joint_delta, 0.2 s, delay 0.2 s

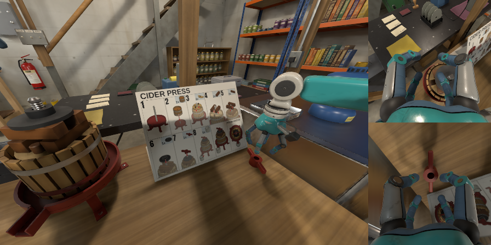R joints 23 56 -32 100 59 -88 4, 407 -391 804, 1 0 -100, 88 47 1, 57, tips 0 -35 123, 35 0 123, 0 35 123, -35 0 123. L joints 48 75 -38 123 62 -52 168, 520 250 1096, 70 -39 -60, 1 -83 56, 49, tips 0 31 123, 32 0 123, 0 -31 123, -32 0 123. Torso joints 481. Base. Head -17 30. Camera 163 -27 1099, 83 -25 -50, -29 -96 0

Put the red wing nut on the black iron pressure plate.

R494491492492487514497501t500499500i500500500m500500500r500500500 L500500500500500500500499i500500500m500499500r500500500 B500500500 E500500
